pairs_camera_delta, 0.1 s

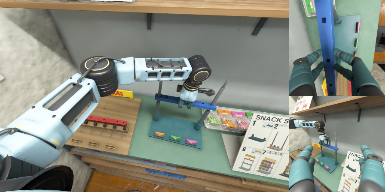R 450 156 239, -37 -63 68, 93 -27 26, 112, tips 19 -66 131, 19 66 131, -19 66 131, -19 -66 131. L 190 38 569, 7 58 81, -29 79 -54, 22, tips 22 -2 127, 19 -40 133, -19 -39 133, -19 -1 123. Base. Head 20 46. Camera 663, 0 -69 -72

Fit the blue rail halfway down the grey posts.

R: position x=+0 y=+0 z=+0 rotation rx=+0.0 ry=+0.0 rz=+0.0 thumb thumb_x=+0 thumb_y=+0 thumb_z=-1 index index_x=+0 index_y=+0 index_z=-1 ring ring_x=+0 ring_y=+0 ring_z=+0 | L: position x=+0 y=+16 z=+17 rotation rx=+0.1 ry=+0.2 rz=-0.1 grip=-15 thumb thumb_x=+0 thumb_y=-9 thumb_z=-5 index index_x=+0 index_y=+16 index_z=-1 middle middle_x=+0 middle_y=+14 middle_z=-2 ring ring_x=+0 ring_y=-11 ring_z=-8 | base forward=+0 left=+0 turn_left=+0.0
